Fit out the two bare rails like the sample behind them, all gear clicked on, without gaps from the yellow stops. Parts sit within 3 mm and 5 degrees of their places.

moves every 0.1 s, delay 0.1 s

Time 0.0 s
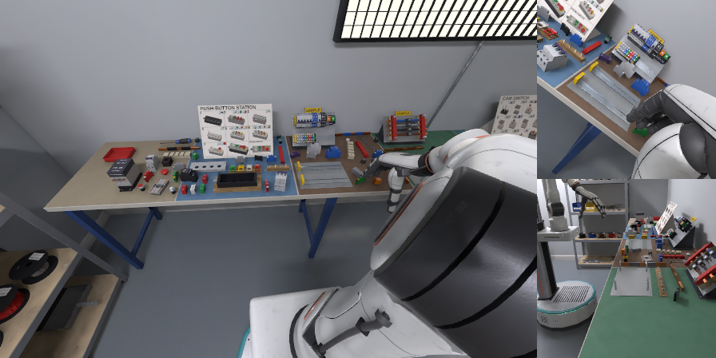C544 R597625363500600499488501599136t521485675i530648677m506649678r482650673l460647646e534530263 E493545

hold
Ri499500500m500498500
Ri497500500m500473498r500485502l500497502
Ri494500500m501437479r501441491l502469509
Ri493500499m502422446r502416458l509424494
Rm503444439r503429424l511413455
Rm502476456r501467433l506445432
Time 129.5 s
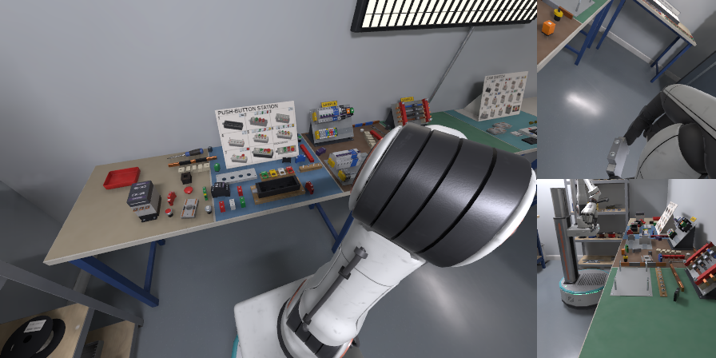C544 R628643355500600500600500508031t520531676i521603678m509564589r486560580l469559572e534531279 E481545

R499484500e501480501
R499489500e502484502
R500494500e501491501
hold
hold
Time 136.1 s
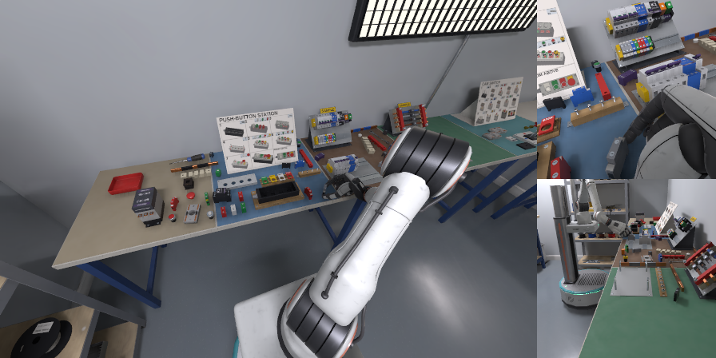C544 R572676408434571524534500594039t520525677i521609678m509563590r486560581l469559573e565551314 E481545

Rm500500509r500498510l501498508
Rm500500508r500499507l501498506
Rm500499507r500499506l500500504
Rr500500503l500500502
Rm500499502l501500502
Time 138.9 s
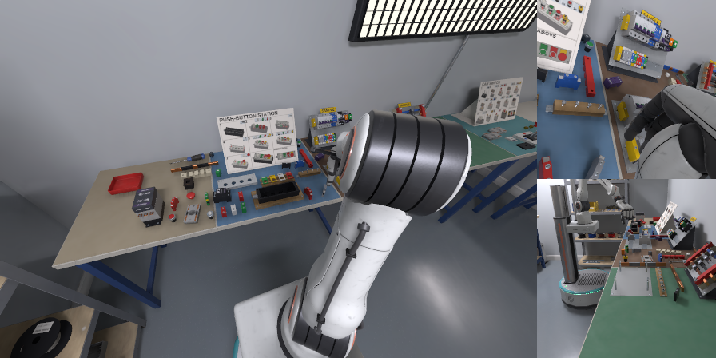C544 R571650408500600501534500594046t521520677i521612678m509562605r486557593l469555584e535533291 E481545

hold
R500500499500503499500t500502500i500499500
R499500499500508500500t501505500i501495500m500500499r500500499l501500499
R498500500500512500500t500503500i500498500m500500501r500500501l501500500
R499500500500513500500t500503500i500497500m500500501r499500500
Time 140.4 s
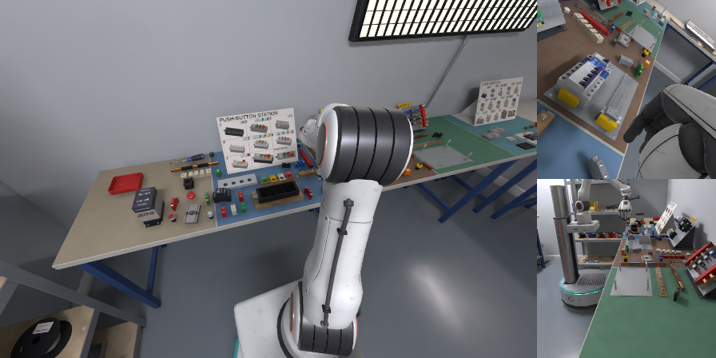C544 R570652409500600502598500521038t521525677i521608678m509562606r486557594l470555584e531537304 E481545

R497502500499533501500
R497503500498533501500
R497503500498533501500
R497503500499533501500
R497502499499533501500
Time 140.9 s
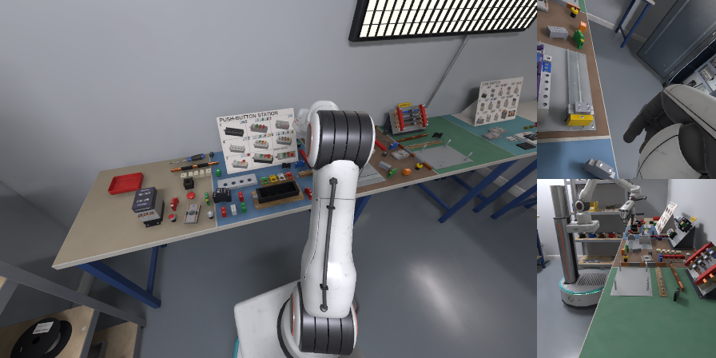C544 R569653409501600501591500459038t521525677i521608678m509562606r486557594l470555584e530546321 E481545

R497503499499533502500
R497503500499533502500
R497503500499533502500
R496502500500532502500
R497502499500533502500
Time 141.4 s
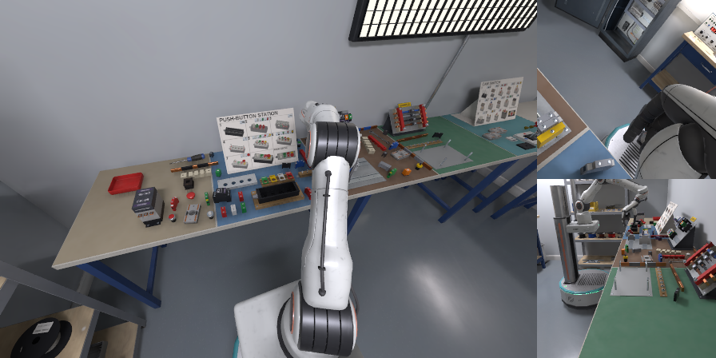C544 R568654410501600500549500413038t521525677i521608678m509562606r486557594l470555584e534559336 E481545

R497502499500533502500
R497502500500532502500
R497502500500533502500
R497502500500531502500
R498501500501527502500
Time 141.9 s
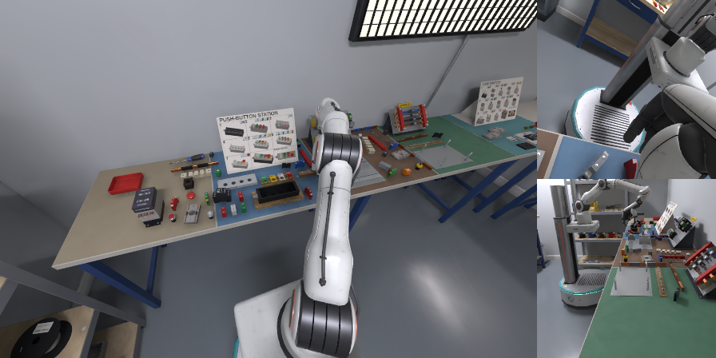C544 R567655410502600500488500401038t521525677i521608678m509562606r486557594l470555584e542571344 E481545

R498500500501519502500
hold
R498500499501502501500
R499499499
hold
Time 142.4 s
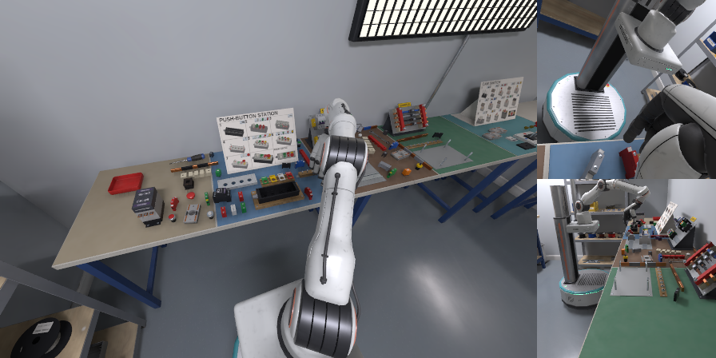C544 R566656410501600500465500406038t521525677i521608678m509562606r486557594l470555584e546574344 E481545

hold
R504512497
R508526494
R508534494500501500500
R505533497
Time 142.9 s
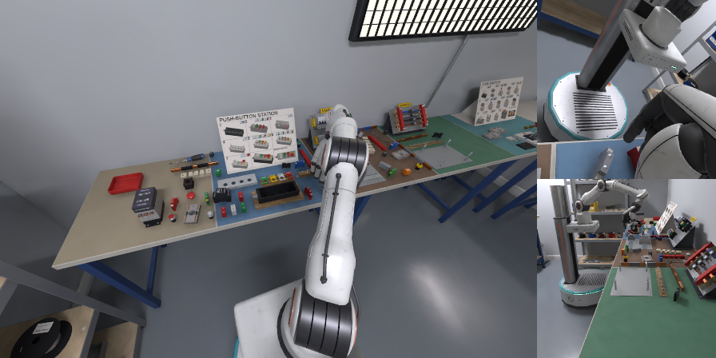C544 R568663409500600500465500406038t521525677i521608678m509562606r486557594l470555584e547575345 E481545

R502529498
R501522498
R500511499
hold
hold
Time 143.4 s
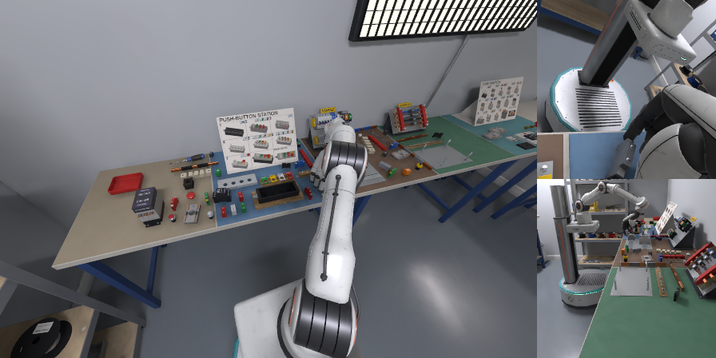C544 R569676409500600500465500406038t521525677i521608678m509562606r486557594l470555584e549579347 E481545

hold
Rt500504500i500497500
Rt500506500i500495500
Ri500495500
Rt500505500i500495500
Rt500502500i500497500r500500499
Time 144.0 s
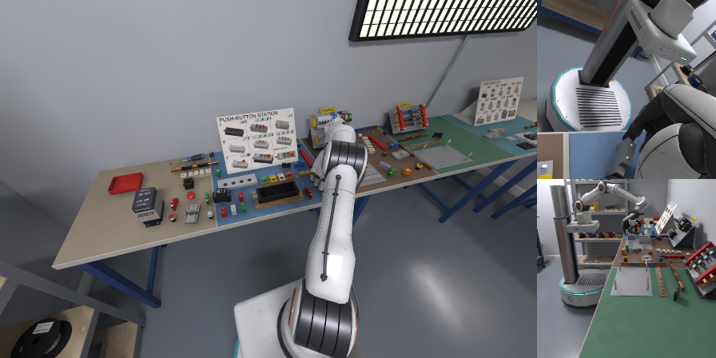C544 R569675409500600501465501406032t521530677i522604678m509562606r486557594l470555584e549579347 E481545

Rt500505499i500494499m500500498r500500498l500501498
Rt501509498i501490498m500499495r500500496l501500496
Rt501511498i501489498r500500496l501501496
Rt501512498i501488498m500500495r500500496l501501496
Ri501489498m500500495r500500496l501501496
Rr500500496
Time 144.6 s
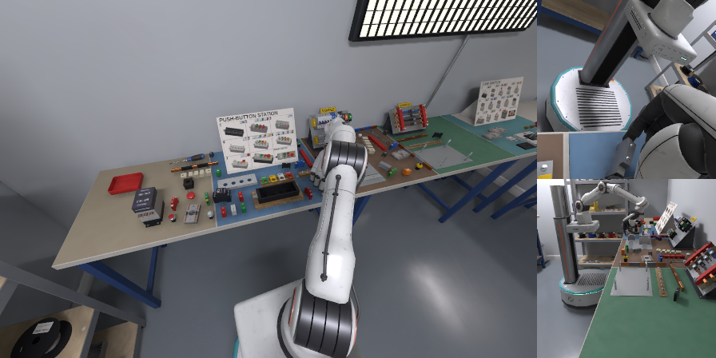C544 R569675409500600501465501406030t521531677i521603678m509561600r486557589l470556579e549579347 E481545

Rm500500496r499501496l500501497
Rm500500496r499501496l500501497
R500496499
R500479499m500500496r500501496l500501497
R500459499500499500500
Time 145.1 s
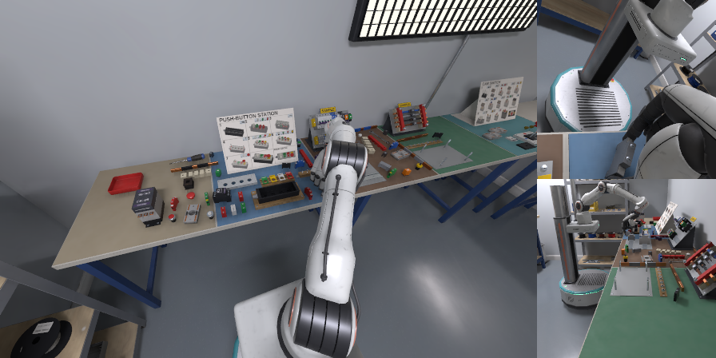C544 R569674409500600500465500406030t521531677i521603678m509561593r486557583l470558575e549579347 E481545

R501446499500493500500m500501497l500501498
R504446500499486500500m500502498r499502498l500501499
R507461503499477500500
R509482504499470499500
R510495504499467499500m500501499r500502499
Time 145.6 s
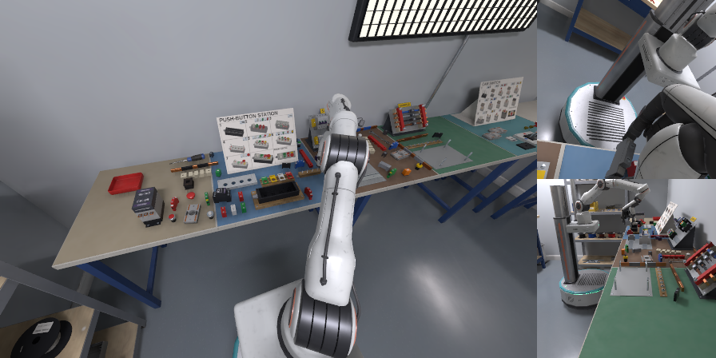C544 R572650410499600501491501400031t521531677i521603678m509563589r485560580l469560572e546572344 E481545

R510498504500466499500
R511499504500466499500
R510499505500466498500
R510499505500466498500
R510498505501466499500
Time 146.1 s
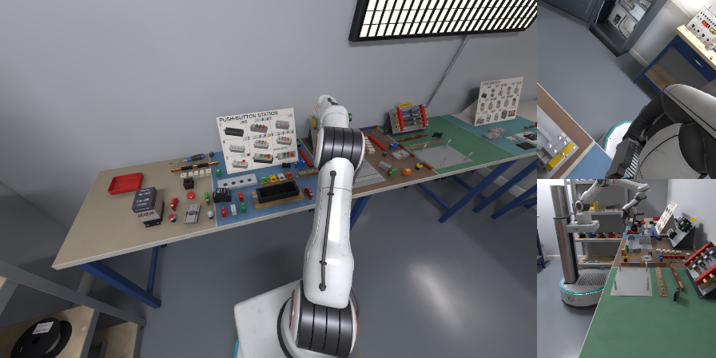C544 R578650413499600500553500415032t521531677i521603678m509564589r486561579l469560572e540564339 E481545

R511498504501466499500
R511498504501467499500
R511499505501466499500
R511499505501466499500
R511498504501466499500
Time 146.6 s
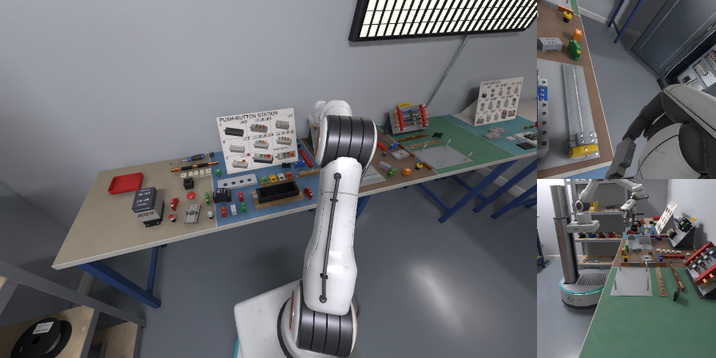C544 R584650416499600499593501464032t521531677i521603678m509564589r486561579l469560572e536552328 E481545

R511498504501466499500
R511498504502466499500
R511498505502466499500
R511498504502467499500
R511498504501466500500
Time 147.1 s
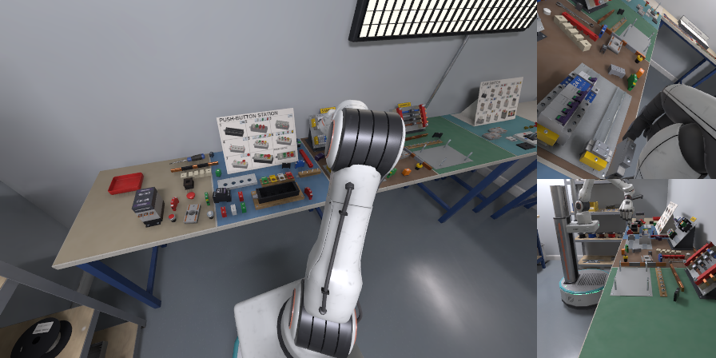C544 R590650419500600499596500527032t521531677i521603678m509564589r486561579l469560572e537543315 E481545

R510498504501467500500
R510498504502470500500
R508499503502475500500
R507498502502480500500
R506498502502482500500
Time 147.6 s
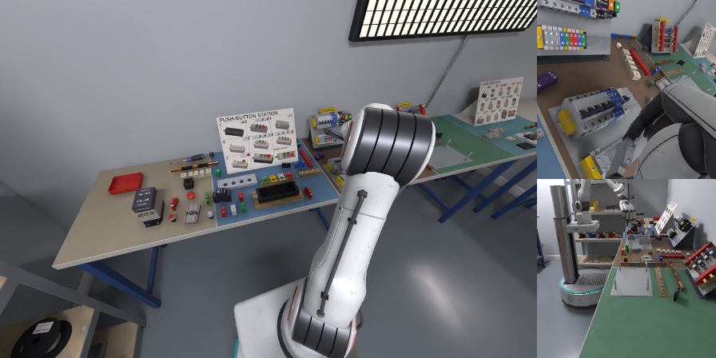C544 R595650422500600499567501574032t521531677i521603678m509564589r486561579l469560572e542540308 E481545

R507499502501483500500
R507499502501483500500
R506499502501484501500
R506498502501484501500
R506499502501483500500
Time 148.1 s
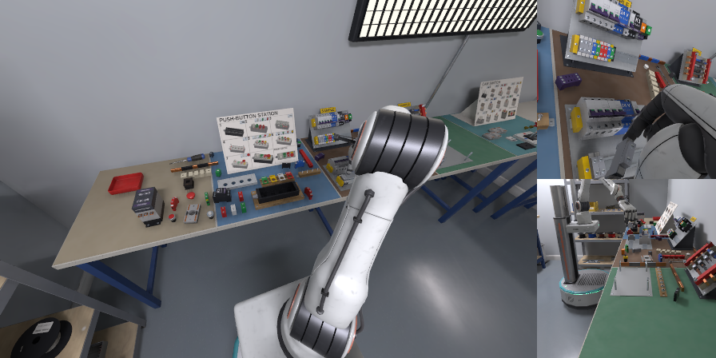C544 R598650423500600499540501591032t521531677i521603678m509564589r486561579l469560572e546541308 E481545

R506499502501482500500
R506499502501480501500
R507498503501479501500
R508504504501478500500
R509513504501474500500
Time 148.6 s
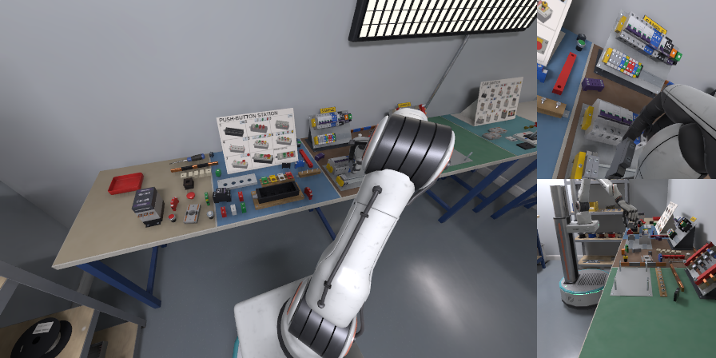C544 R602650425501600500504500600032t521531677i521603678m509564589r486561579l469560572e553544311 E481545

R509522503501475501500
R506531502501484501500
R502532501500493501500
R500519500
R500505499
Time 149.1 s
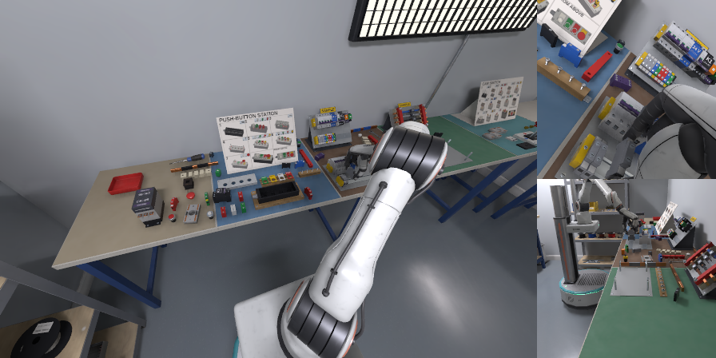C544 R605664427500600499473501596032t521531677i521603678m509564589r486561579l469560572e563555320 E481545

R500498498501500500500
hold
hold
R495507499500501500500t500514498i501486498m500500501
R491516498t501522495i503479495r500500501l501499501
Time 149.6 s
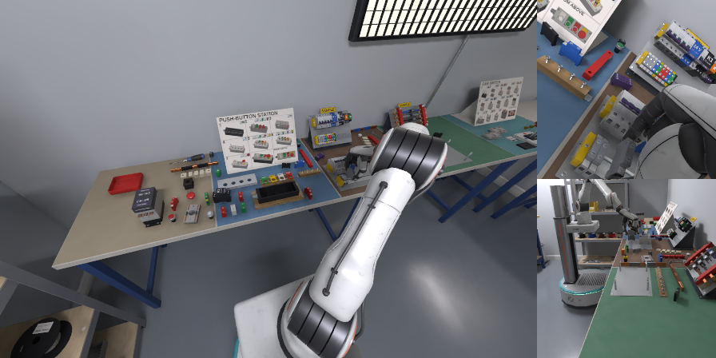C544 R605665427500600500474500596032t521531677i521603678m509564589r486561579l469560572e564555321 E481545

R492518498t501526494i503475494
R494515498t502526494i503474494
R496511498t502526494r499500499l500501499
R497508499
R498505499
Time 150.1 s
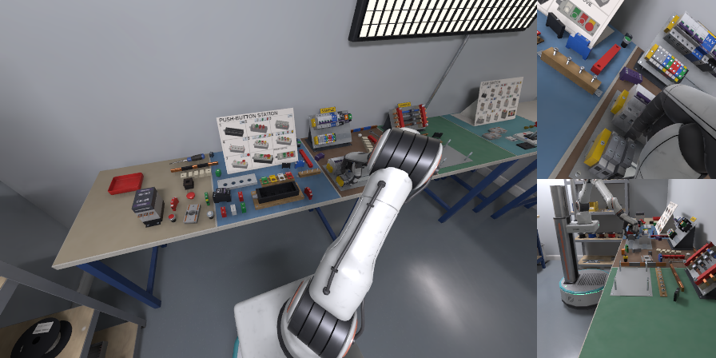C544 R602673426500600500474500597030t521531677i521602678m509564590r486561580l469559573e564557322 E481545

R497504498
hold
hold
hold
R499505499t504537489i506464489
R499508499t504541487i506461487
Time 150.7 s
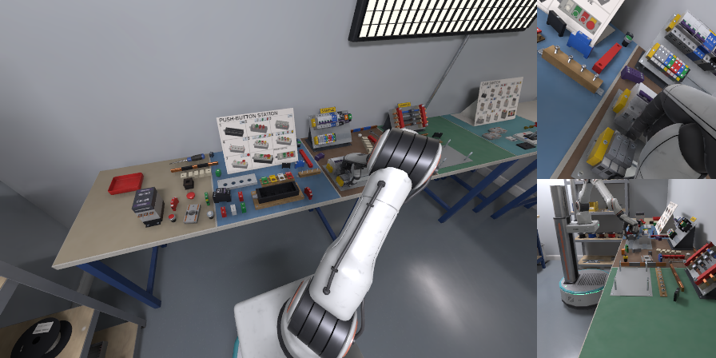C544 R602674426500600500474500597031t521531677i521602678m509564590r485561579l468560572e564557323 E481545

R498511499t504542487i506460487r500501500
R498514499m500500499
R498514499
R498514499
hold
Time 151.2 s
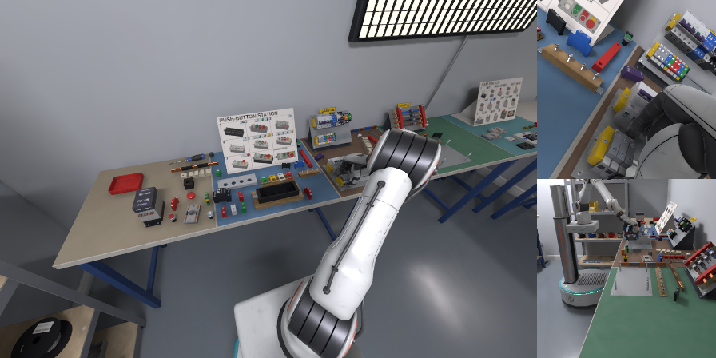C544 R602675427500600501475499597030t521531676i523601678m509564589r485561579l468560572e564558324 E481545

hold
R498516499t506549483i506453483
R498517499t506551481i506452481
R498517499t506552481i507452481
hold
hold
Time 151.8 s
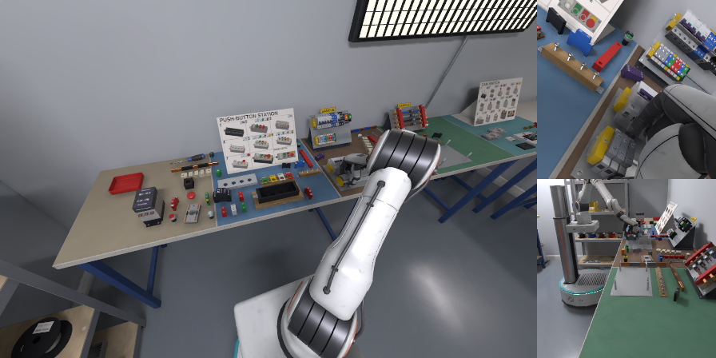C544 R602675427501600501475499597030t522531676i525601678m509564589r485561579l468560572e564558324 E481545

hold
R496509498
R497502498
R497498499
R497496499
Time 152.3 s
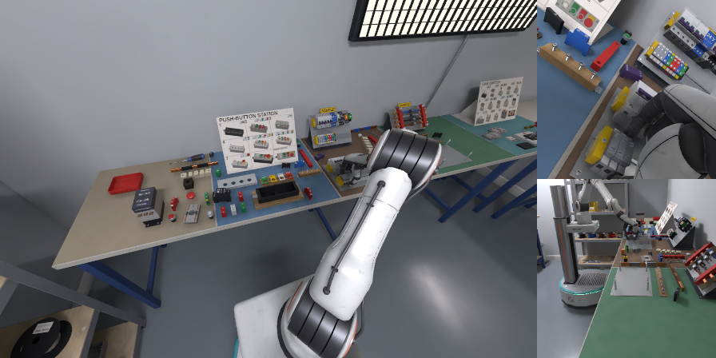C544 R602675426500600500476500597030t523532676i526601678m509564589r485561579l468560572e564557323 E481545

R497495499
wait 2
R497496499t501527493i500474493
R497497499t501500500i500499500
R497498499t500499500i500501500
Rt501499500i502501500
R498498499t501499500i501502500
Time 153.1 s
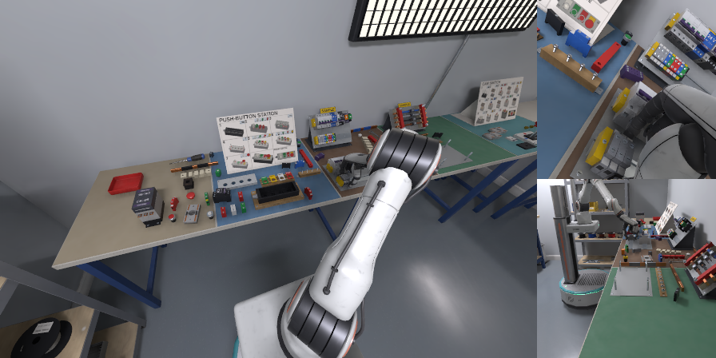C544 R602675426500600500475500597034t522528677i526603678m509564589r485561579l468560572e564557323 E481545

R499497500t501499500i501502500
R499492500t500493500i498507500m500498506r500497504l501497503
R499486500i496506500m500497510r501496505l500498504
R499473500500501500500t499496500i496503500m500498512r500497510l501497508
R497462500500502500500t499501500m500500509l501499505
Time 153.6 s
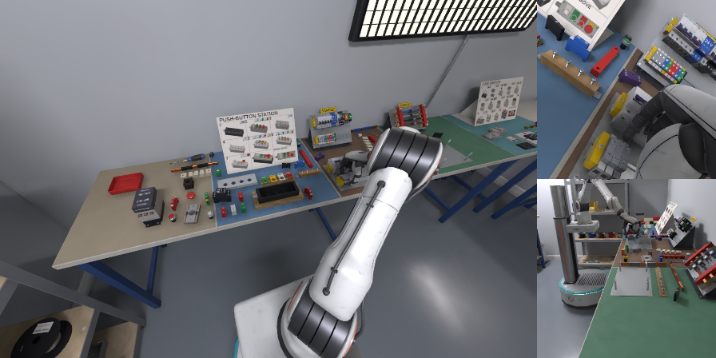C544 R602670426500600500474500597042t522522677i524610678m509561596r486558584l468557575e563556322 E481545

R487454504500509500500i498499500m500501506r500499505
R478457509500517500500i499499500m500501504r500500503l501500502
R474473512500519500500r500500503l500500502
R475491511499518500500r500500503l500500502
R476499511499519500500l500500502
